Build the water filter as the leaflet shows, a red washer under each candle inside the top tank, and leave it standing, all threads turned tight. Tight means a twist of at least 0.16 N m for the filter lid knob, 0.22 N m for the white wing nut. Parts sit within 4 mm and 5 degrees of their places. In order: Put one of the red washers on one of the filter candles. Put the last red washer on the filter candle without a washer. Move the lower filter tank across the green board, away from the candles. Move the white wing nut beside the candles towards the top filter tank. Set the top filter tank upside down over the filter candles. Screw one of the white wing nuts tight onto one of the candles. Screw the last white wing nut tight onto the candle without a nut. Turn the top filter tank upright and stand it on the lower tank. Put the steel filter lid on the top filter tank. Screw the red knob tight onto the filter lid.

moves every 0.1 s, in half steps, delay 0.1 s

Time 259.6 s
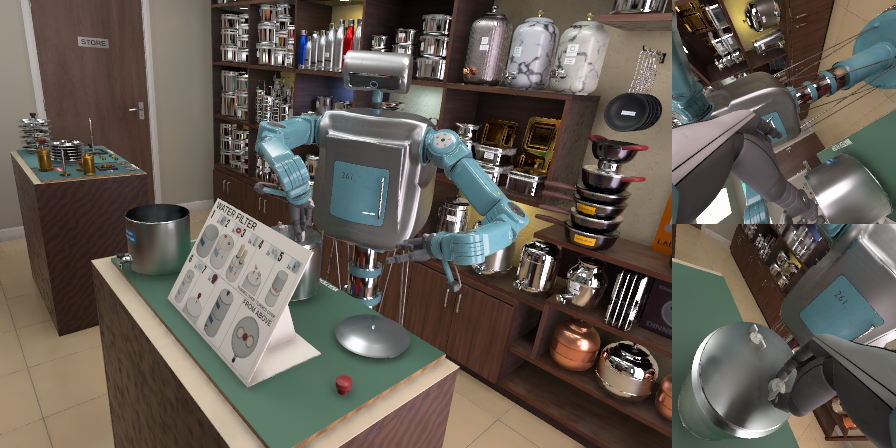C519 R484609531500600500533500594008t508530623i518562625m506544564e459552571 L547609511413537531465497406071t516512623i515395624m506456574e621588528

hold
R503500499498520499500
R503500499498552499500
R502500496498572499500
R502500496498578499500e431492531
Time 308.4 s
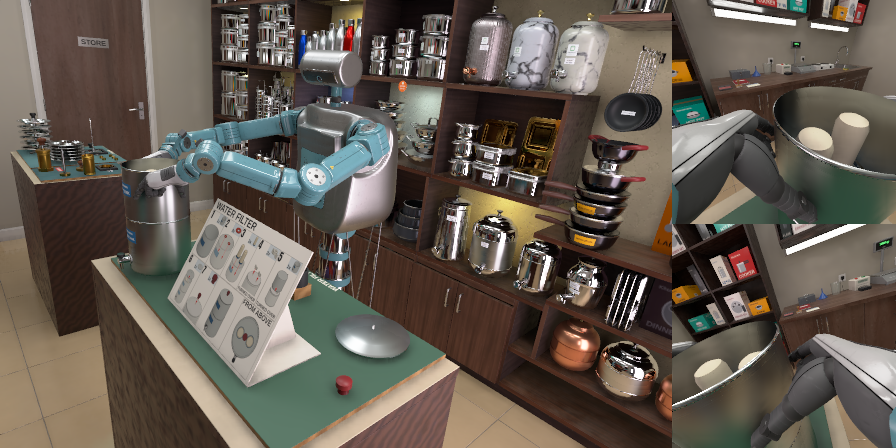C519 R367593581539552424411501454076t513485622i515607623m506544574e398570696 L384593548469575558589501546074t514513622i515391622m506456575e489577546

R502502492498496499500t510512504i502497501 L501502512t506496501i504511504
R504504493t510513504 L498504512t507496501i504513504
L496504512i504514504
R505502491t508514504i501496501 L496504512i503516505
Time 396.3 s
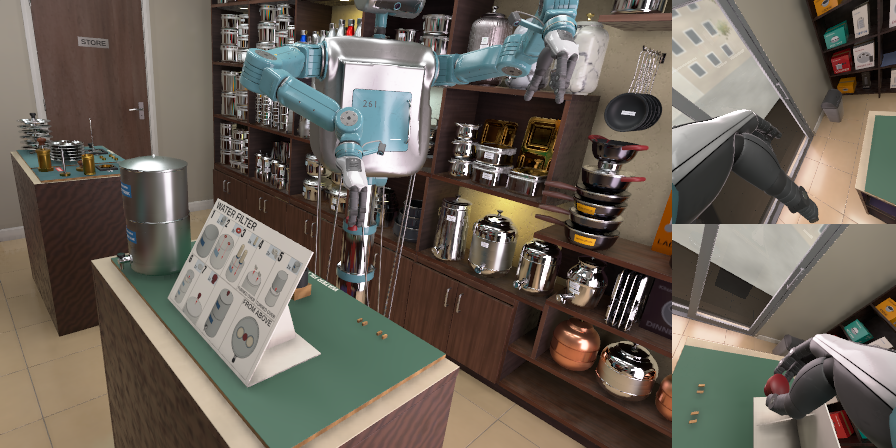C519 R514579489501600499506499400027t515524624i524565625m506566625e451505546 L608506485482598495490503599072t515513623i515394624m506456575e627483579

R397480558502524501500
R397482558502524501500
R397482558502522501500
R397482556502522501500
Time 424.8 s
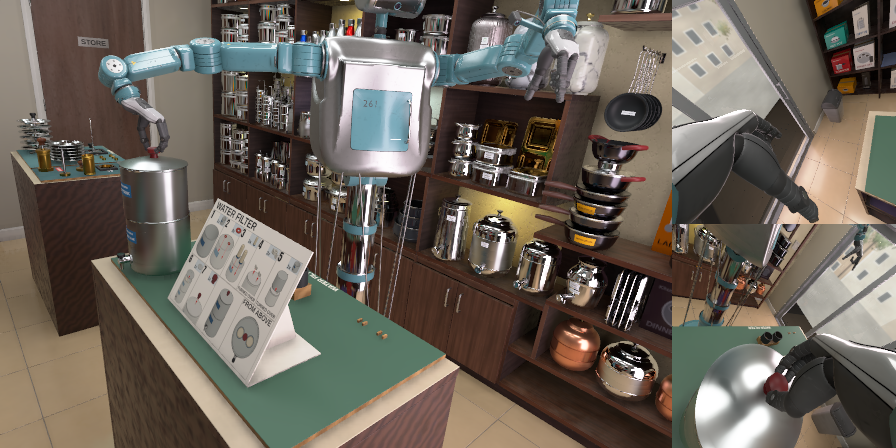C519 R375563565500600501591501459025t517527624i524568625m505567624e401499612 L608505485482598495490503599072t515513623i515394624m506456575e627483579

R498508499498624499500e519482630 Le500502500
R499506497498620499500t503538483i497480493m500483493e524466608
R499506497498602499500
R499506497497580501500
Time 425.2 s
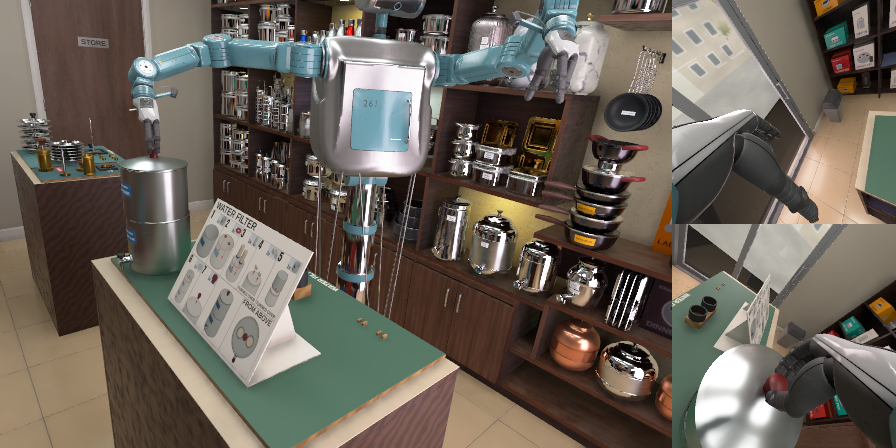C519 R375563565500600501528501404025t517527624i524567625m505567624e404494638 L609505485482598495490503599072t515513623i515394624m506456575e627483579

R499506497497546501500
hold
hold
Rt503538483
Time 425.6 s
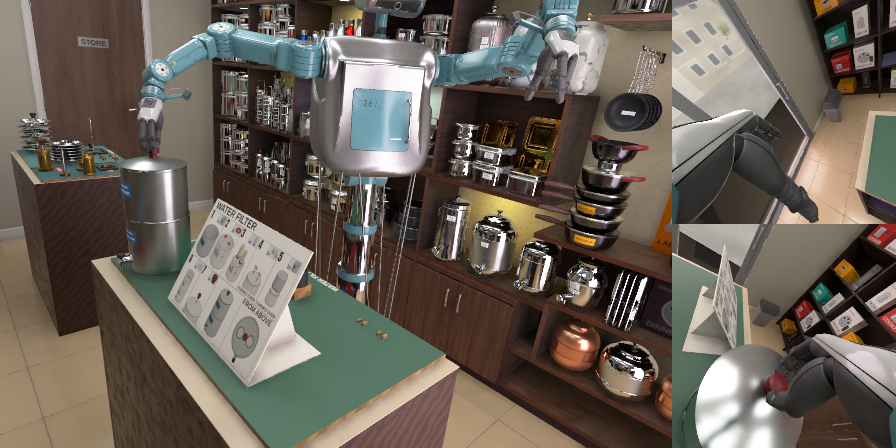C519 R375563564500600500501500400025t516527624i524567625m505567624e406485643 L608506485482598495490503599072t515513623i515394624m506456575e627483579

Rt501530489i498485496m500487495
R499504497t500510498i499495499m500495499
R499504497500496500500t501500500i500501500m500501500
R499502497500494500500t501499500i500501500
R498500499500488500500t501499500i500502500m500502500
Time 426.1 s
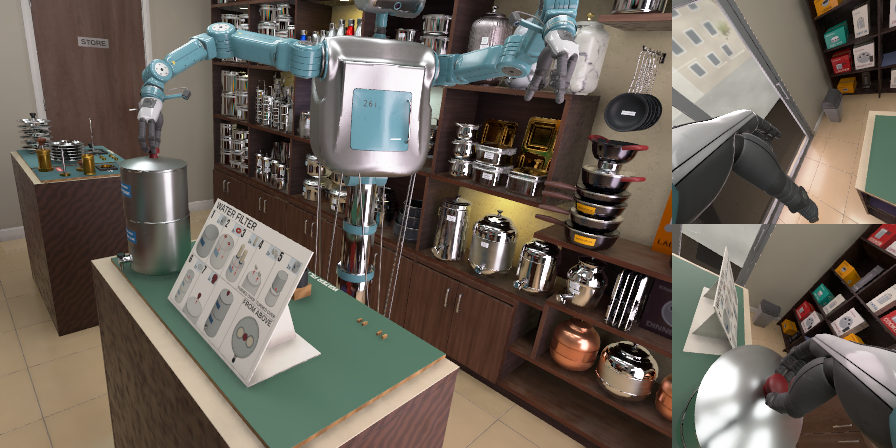C519 R375563564500600500502500400029t516525624i524569625m505568625e406486643 L608506485482598495490503599072t515513623i515394624m506456575e627483579

R498500499500464500500t500499499i500502500m500502500
R498500499500438500500t500495499i500506500m500506500e488554476
R499502497500412500500t499494500m501505500
R500502500502392501500t499496501
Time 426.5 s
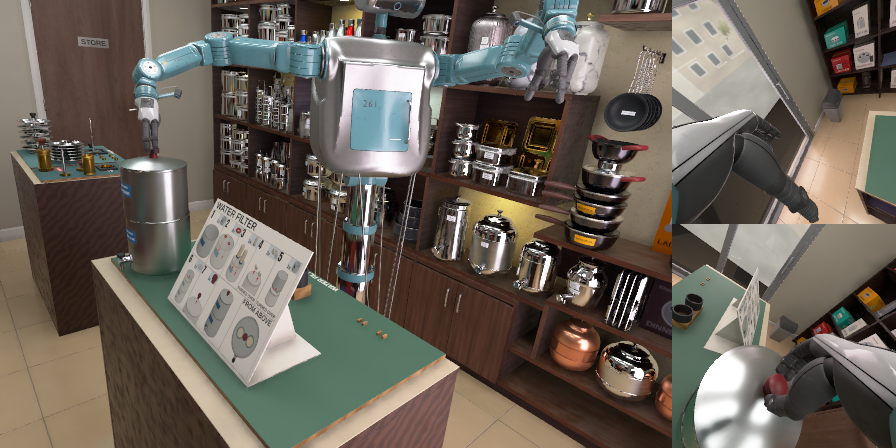C519 R375563564500600500535500406037t517521623i524573625m505573625e405492641 L608506485482598495490503599072t515513623i515394624m506456575e627483579

R501500498502382501500t499499501i500500501m501500501
R501500498500380500500i500499500
R501500498500380500500i500499500
R500500500502380501500
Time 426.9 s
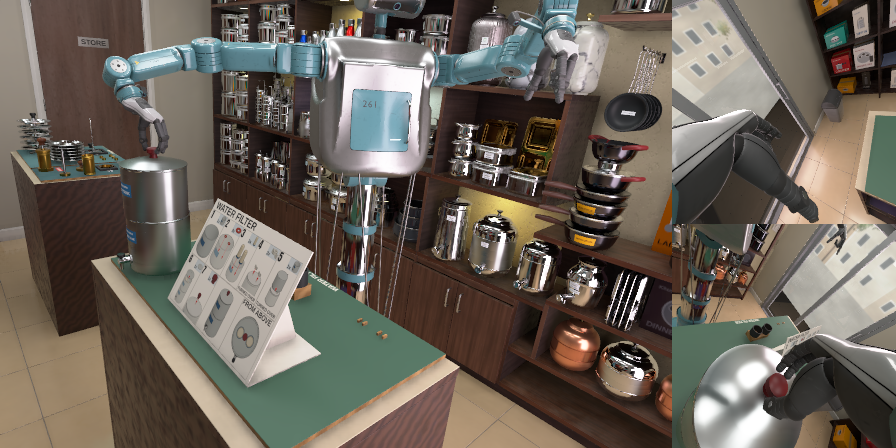C519 R375563564500600499593499464040t516519624i524574625m506574625e401498618 L608505485482598495490503599072t515512623i515394624m506456575e627483579

R500500500504380502500
R502502501504380502500
R502502501502380501500
R499502502501380503500
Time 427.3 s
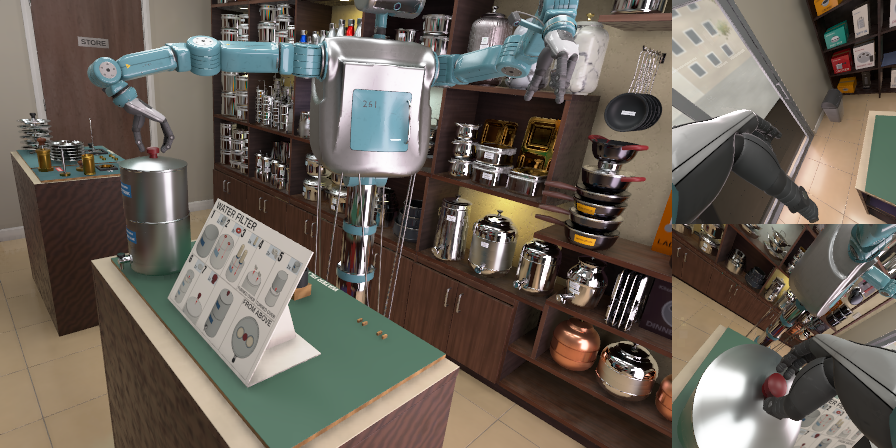C519 R375563564500600499587500549040t516519624i524574625m506574626e404499595 L608506484482598495490503599072t515513623i515394624m506456575e627483579

R499500502501380503500
R499500502501380503500
R498500499502382501500e488502548 Le502500501
R498500499500382500500
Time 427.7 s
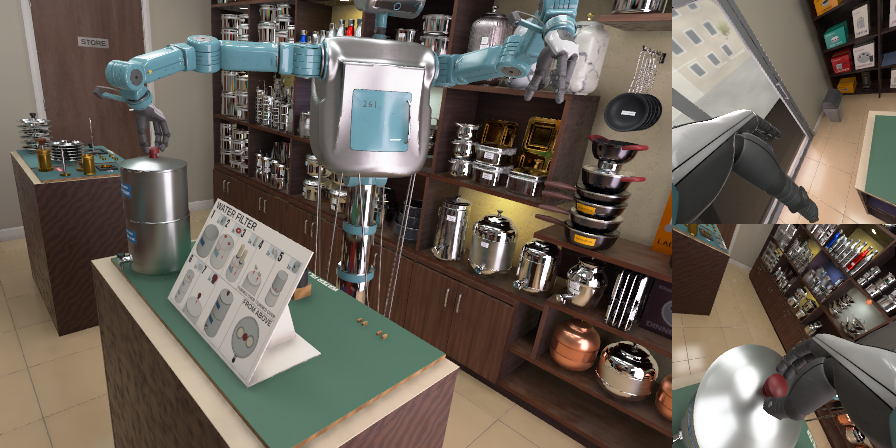C519 R375563564500600500518500598040t516519624i524574625m506574626e403497598 L608506485482598495490503599072t515513623i515394624m506456575e627483579

R501502498500382500500
R499502502500382500500
R500500500500380500500e494492583
R502498501499380502500
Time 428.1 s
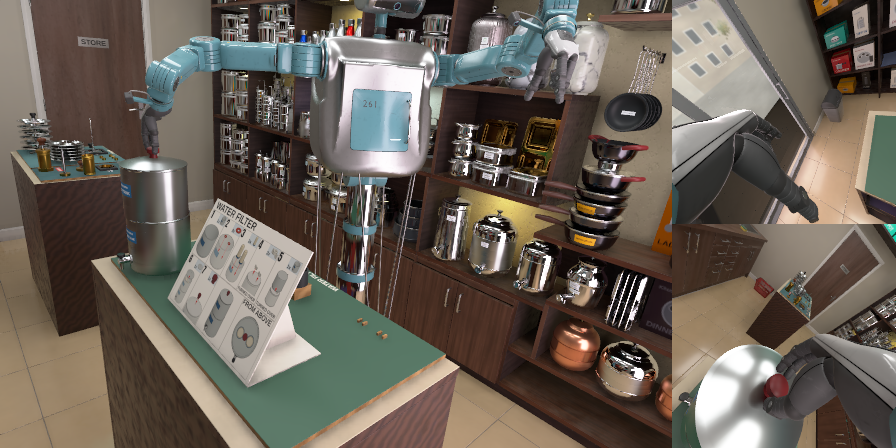C519 R375563564500600500436500577040t516519624i524574625m506574626e401497612 L608506485482598495490503599072t515512623i515394624m506456575e627483579

R502500501499382502500e507488601
R502500501500382500500
R501500498501380498500e522480603
R500500500500384500500
